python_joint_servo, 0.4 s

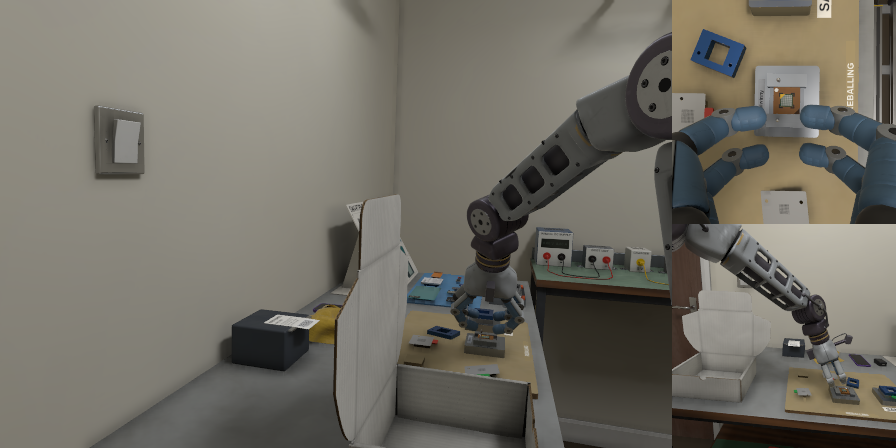R joints 55 7 114 -21 37 137, 576 -464 68, 5 -44 -90, -100 -4 -3, 25, tips 18 -21 130, 18 20 130, -18 20 130, -18 -21 130. Torso joints 156. Camera 555 549 360, 31 -95 -10, -95 -31 2
arm.servo_j([0.960, 0.116, 1.997, -0.358, 0.652, 2.393])
arm.gripper.move(0.025)
arm.move_thumb(0.018, -0.021, 0.130)
arm.move_index(0.018, 0.020, 0.130)
arm.move_middle(-0.018, 0.020, 0.130)
arm.move_ring(-0.018, -0.021, 0.130)
torso.move(0.156)

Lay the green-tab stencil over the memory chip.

arm.servo_j([0.819, 0.053, 2.074, -0.386, 0.835, 2.439])
arm.gripper.move(0.027)
arm.move_index(0.018, 0.021, 0.130)
arm.move_middle(-0.018, 0.021, 0.131)
arm.move_ring(-0.018, -0.022, 0.130)
